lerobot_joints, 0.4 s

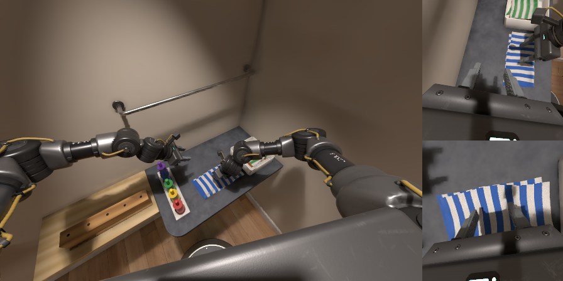R joints 61 29 -100 98 -45 -42 117, 501 -134 49, 36 17 -92, 43 -90 0, 63. L joints 76 28 -99 104 -34 -24 77, 551 27 206, 35 -55 -75, -92 -35 -18, 49. Torso joints 880. Base. Head -11 49. Camera 127 -16 773, 65 -13 -75, -20 -98 0
{"right_j1.pos": 60.7, "right_j2.pos": 28.7, "right_j3.pos": -100.0, "right_j4.pos": 98.4, "right_j5.pos": -45.0, "right_j6.pos": -42.4, "right_j7.pos": 117.0, "right_grip.pos": 58, "left_j1.pos": 75.9, "left_j2.pos": 28.3, "left_j3.pos": -99.4, "left_j4.pos": 104.3, "left_j5.pos": -34.4, "left_j6.pos": -23.7, "left_j7.pos": 76.9, "left_grip.pos": 45, "t1.pos": 879.7, "forward.pos": 0.0, "left.pos": 0.0, "turn_left.pos": 0.0, "pan.pos": -11.4, "tilt.pos": 48.8}

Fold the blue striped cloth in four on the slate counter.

{"right_j1.pos": 58.7, "right_j2.pos": 27.6, "right_j3.pos": -102.1, "right_j4.pos": 94.7, "right_j5.pos": -39.3, "right_j6.pos": -42.2, "right_j7.pos": 113.2, "right_grip.pos": 58, "left_j1.pos": 75.9, "left_j2.pos": 28.3, "left_j3.pos": -99.3, "left_j4.pos": 104.3, "left_j5.pos": -34.4, "left_j6.pos": -23.6, "left_j7.pos": 76.9, "left_grip.pos": 45, "t1.pos": 879.5, "forward.pos": -0.1, "left.pos": 0.0, "turn_left.pos": 0.0, "pan.pos": -11.4, "tilt.pos": 48.8}
